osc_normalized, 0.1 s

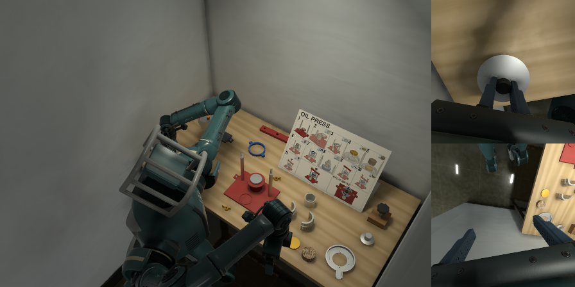R 406 -91 1203, 0 0 -100, 0 100 0, 110. L -179 455 843, 0 0 -100, 67 -74 0, 25. Base. Camera 476 -641 2307, -24 62 -75, 95 30 -6

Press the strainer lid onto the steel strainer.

[0.000, 0.000, 0.000, 0.000, 0.000, 0.000, -1.00, -0.002, 0.004, 0.140, 0.000, 0.000, 0.000, 1.00, 0.000, 0.000, 0.000]
